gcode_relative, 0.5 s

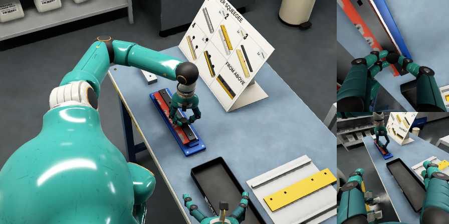R 335 -47 243, 24 86 -45, 96 -26 2, 126, tips 0 -75 146, 12 74 147, -12 74 147. L 360 346 69, -1 0 -100, 94 -34 -1, 16, tips 0 18 145, 12 -18 146, -12 -12 145. Base. Camera 114 -440 1120, 15 62 -77, 97 -23 1

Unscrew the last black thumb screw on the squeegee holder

T2 G91 G1 X0.4 Y0.8 Z0.5 A0.2 B-0.7 C60.5 S1.5
